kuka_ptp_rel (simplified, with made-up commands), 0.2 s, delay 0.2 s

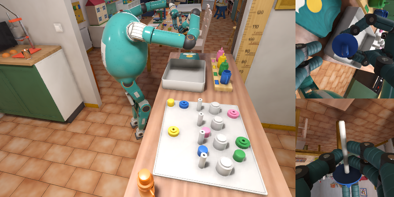R joints 71 49 -36 99 -78 76 61, 480 -32 1067, 1 71 -71, -100 4 3, 2, tips 0 -9 145, 12 9 146, -12 10 147. L joints 91 61 -61 97 -56 60 -38, 479 24 1111, -1 -74 -68, 1 -68 74, 62, tips 0 40 145, 12 -39 147, -12 -39 147. Torso joints 476. Base. Camera -302 -1292 1475, 25 75 -61, 93 -36 -6

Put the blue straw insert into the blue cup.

R: GRIP(0.2)
L: PTP_REL {A1 -0.16, A2 -1.41, A3 -0.72, A4 -0.11, A5 -1.18, A6 -1.19, A7 0.63}
L: GRIP(62.4)
